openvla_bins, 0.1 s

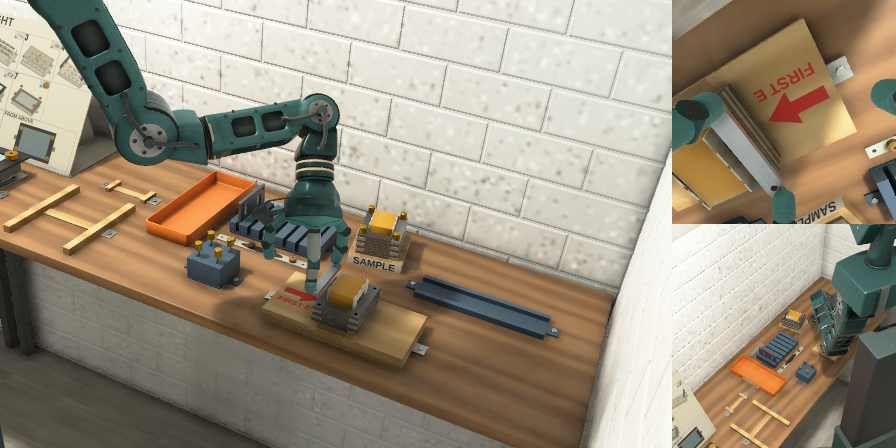R -46 67 1233, -9 85 52, -10 -53 84, 104, tips 0 -53 153, 61 35 152, -49 28 154. Base. Camera 794, 9 -85 -52

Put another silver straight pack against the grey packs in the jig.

130 131 129 130 126 129 154 128 128 128 128 128 128 128 128 128 128 128 128
